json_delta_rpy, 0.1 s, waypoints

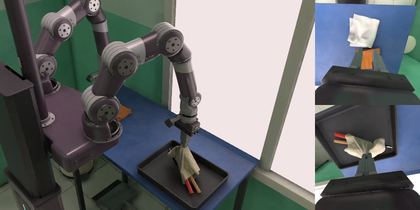R 373 -305 140, -5 0 -100, 10 100 0, 4. L 348 195 131, -17 1 -99, 16 99 -2, 30. Base. Camera -444 -913 1041, 60 56 -58, 69 -72 1

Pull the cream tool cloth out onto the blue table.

{"right": {"position": {"x": -0.3, "y": 0.0, "z": 0.2}, "rotation": {"roll": 0.0, "pitch": 0.1, "yaw": 0.0}, "grip": 0.00}, "left": {"position": {"x": 0.0, "y": 0.8, "z": -0.6}, "rotation": {"roll": 0.2, "pitch": 0.5, "yaw": 0.5}}, "base": {"forward": 0.1, "left": 0.4, "turn_left": 0.0}}
